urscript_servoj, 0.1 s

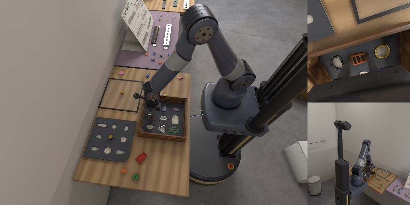R joints -16 47 101 0 32 17, 444 111 25, 0 0 -100, -1 -100 0, 41. Torso joints 525. Base. Camera 382 596 871, 6 -56 -83, -99 -12 1
servoj([-0.2804, 0.8219, 1.7598, -0.0024, 0.5631, 0.2939])
rq_move(160)
set_torso([0.525])
set_base([0.000, 0.000, 0.0000])

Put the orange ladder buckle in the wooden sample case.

servoj([-0.2797, 0.8206, 1.7605, -0.0034, 0.5643, 0.2940])
rq_move(125)
